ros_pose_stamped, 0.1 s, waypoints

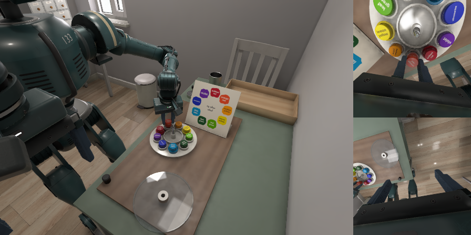R 438 -220 338, 0 0 -100, 0 -100 0, 110. L 337 240 60, -8 9 -99, -73 -69 0, 28. Base. Camera 653 -244 566, -38 67 -64, 87 49 0
right_pose: {position: {x: 0.4383, y: -0.2205, z: 0.3380}, orientation: {x: -1.000, y: 0.000, z: 0.000, w: 0.000}}
right_gripper: {position: 0.1100}
left_pose: {position: {x: 0.3375, y: 0.2399, z: 0.0602}, orientation: {x: -0.916, y: 0.396, z: 0.056, w: 0.025}}
left_gripper: {position: 0.0284}
base: {forward: 0.0000, left: 0.0000, turn_left: 0.000}

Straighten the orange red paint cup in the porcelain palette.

left_pose: {position: {x: 0.3375, y: 0.2399, z: 0.0498}, orientation: {x: -0.917, y: 0.396, z: 0.049, w: 0.021}}
left_gripper: {position: 0.0228}
base: {forward: -0.0005, left: 0.0001, turn_left: 0.000}
